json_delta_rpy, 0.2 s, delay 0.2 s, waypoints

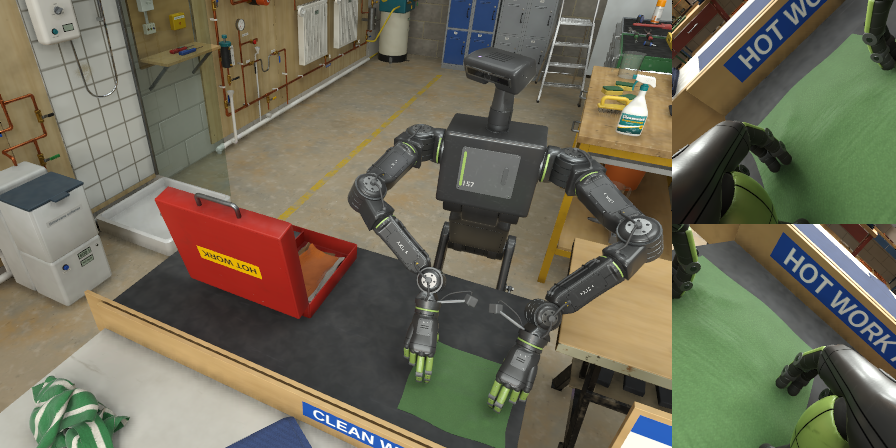R 601 -28 16, 3 5 -100, 100 7 4, 56, tips 15 11 124, 24 82 126, 6 83 125, -10 40 66, -22 39 60. L 615 158 16, 4 -3 -100, -97 25 -4, 55, tips 15 -12 124, 23 -82 125, 6 -82 125, -10 -40 66, -21 -39 59. Base. Camera 1439 61 996, -77 -31 -56, -38 93 1

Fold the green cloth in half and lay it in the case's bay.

{"right": {"position": {"x": 5.5, "y": -1.3, "z": -2.1}, "grip": 0.38, "thumb": {"thumb_x": 0.4, "thumb_y": 2.9, "thumb_z": 0.0}, "index": {"index_x": 0.0, "index_y": -7.6, "index_z": 0.0}, "middle": {"middle_x": 0.0, "middle_y": -7.2, "middle_z": 0.0}, "ring": {"ring_x": 0.2, "ring_y": 0.0, "ring_z": -0.9}, "little": {"little_x": 0.5, "little_y": 0.3, "little_z": -0.5}}, "left": {"position": {"x": 5.5, "y": 0.7, "z": -1.1}, "grip": 0.36, "thumb": {"thumb_x": 0.0, "thumb_y": -5.0, "thumb_z": 0.0}, "index": {"index_x": 0.0, "index_y": 6.6, "index_z": 0.0}, "middle": {"middle_x": 0.0, "middle_y": 6.8, "middle_z": 0.0}, "ring": {"ring_x": -0.1, "ring_y": 0.1, "ring_z": 0.0}, "little": {"little_x": 0.3, "little_y": 0.0, "little_z": 0.0}}}
